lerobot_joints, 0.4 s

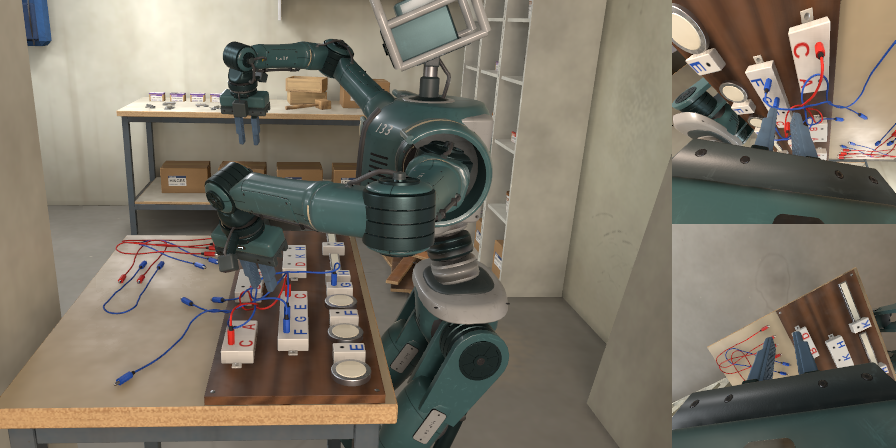R joints 139 54 -124 105 -70 103 -33, 405 -329 1138, -7 -26 -96, -97 25 0, 26. L joints 103 72 -105 119 -63 78 105, 342 233 998, -20 -39 -90, 88 -47 0, 20. Torso joints 411. Base. Camera 285 1222 1432, -6 -95 -31, -100 6 3
{"right_j1.pos": 138.8, "right_j2.pos": 53.6, "right_j3.pos": -124.3, "right_j4.pos": 105.4, "right_j5.pos": -70.5, "right_j6.pos": 103.3, "right_j7.pos": -33.0, "right_grip.pos": 24, "left_j1.pos": 103.4, "left_j2.pos": 71.7, "left_j3.pos": -105.5, "left_j4.pos": 119.0, "left_j5.pos": -62.9, "left_j6.pos": 77.7, "left_j7.pos": 105.1, "left_grip.pos": 18, "t1.pos": 411.3, "forward.pos": 0.0, "left.pos": 0.0, "turn_left.pos": 0.0}

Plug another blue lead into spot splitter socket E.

{"right_j1.pos": 138.8, "right_j2.pos": 53.6, "right_j3.pos": -124.3, "right_j4.pos": 105.3, "right_j5.pos": -70.5, "right_j6.pos": 103.3, "right_j7.pos": -33.0, "right_grip.pos": 24, "left_j1.pos": 105.5, "left_j2.pos": 54.9, "left_j3.pos": -102.6, "left_j4.pos": 116.1, "left_j5.pos": -68.0, "left_j6.pos": 83.4, "left_j7.pos": 99.7, "left_grip.pos": 18, "t1.pos": 411.3, "forward.pos": -0.2, "left.pos": 0.1, "turn_left.pos": 0.0}
